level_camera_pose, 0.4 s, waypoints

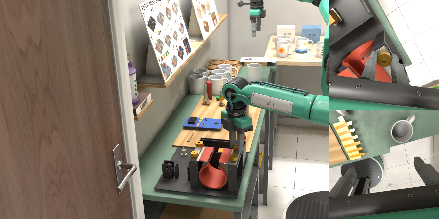R 452 542 2247, 0 100 0, 39 0 92, 110. L 199 705 1288, 1 100 1, 50 0 -86, 26. Base. Camera 849, -3 39 92, 100 7 0
R613636812500600500539500592110 L550676572501600501550500414026 B500500500

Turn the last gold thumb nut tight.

R613635812500600500539500592110 L550676572501600501522501402021 B500499500
